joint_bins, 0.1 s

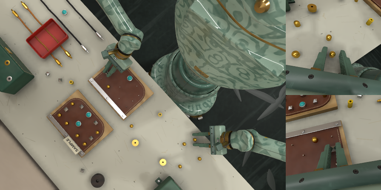R joints 32 61 -93 118 3 -77 -52, 341 -292 35, 68 -10 -72, -14 -99 0, 13. L joints 30 58 -91 108 -32 -21 -92, 321 171 16, 52 -57 -64, -75 -66 -1, 30. Torso joints 442. Base. Camera 404 -40 1125, -8 -7 -99, -64 77 -1

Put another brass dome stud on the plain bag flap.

128 128 128 128 128 128 128 0 128 128 129 128 127 128 128 0 128 128 128 128
